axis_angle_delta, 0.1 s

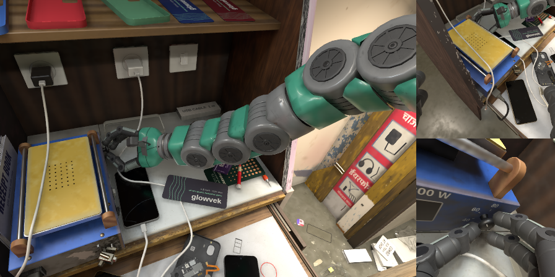R 764 92 40, 62 69 -39, 73 -31 61, 9, tips 0 -14 144, 12 16 146, -12 8 144. L 511 345 256, 45 -58 -68, -80 -60 -1, 126, tips 0 75 145, 12 -74 147, -12 -74 147. Camera 299 137 507, 60 -42 -68, -48 -87 12

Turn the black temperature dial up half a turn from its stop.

right position: 0.0 0.1 0.1; rotation: 0.22 0.98 0.00 7.8; gripper: 0.0; thumb: 0.0 1.1 -0.4; index: 0.0 -1.1 -0.4; middle: 0.0 -0.5 -0.2
left position: 0.0 0.0 0.0
